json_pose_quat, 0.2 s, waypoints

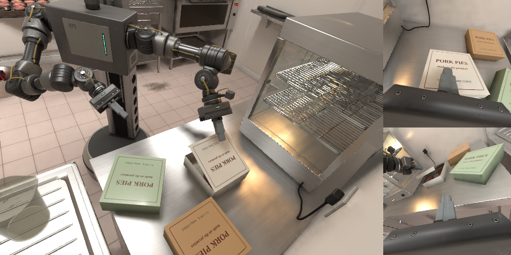R 466 303 1011, 37 87 -33, 81 -47 -33, 0. L 503 675 1040, 59 45 -66, 60 -80 0, 0. Camera 1017 578 1536, -73 -2 -68, -16 98 14
{"right": {"position": [0.466, 0.303, 1.011], "rotation": [0.402, -0.749, -0.319, -0.419], "gripper": 0.000}, "left": {"position": [0.503, 0.675, 1.040], "rotation": [0.132, -0.865, -0.289, -0.388], "gripper": 0.000}}

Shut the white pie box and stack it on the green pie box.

{"left": {"position": [0.493, 0.665, 1.002], "rotation": [0.105, -0.895, -0.273, -0.338]}}
